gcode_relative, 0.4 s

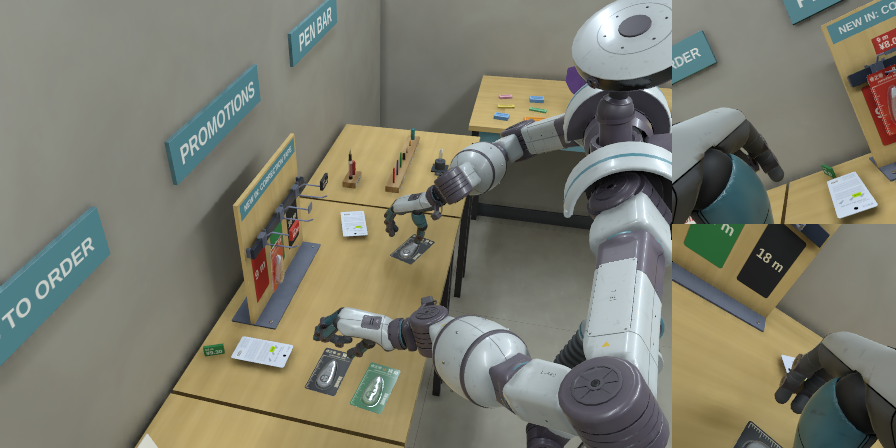R 532 -191 93, 8 -12 -99, 96 -25 11, 58, tips 21 18 154, 34 97 155, 9 97 155. L 576 374 170, 54 -12 -83, -84 -15 -52, 43, tips 21 -14 153, 21 -101 155, 9 -54 93. Base. Camera 247 1332 1183, 26 -79 -56, -96 -29 -4

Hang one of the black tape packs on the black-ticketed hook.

T1 G91 G1 X-3.9 Y-20.3 Z-41.9 A5.2 B3.8 C-5.0 S58.1
T2 G91 G1 X0.0 Y0.0 Z0.0 A0.0 B0.0 C0.0 S43.7
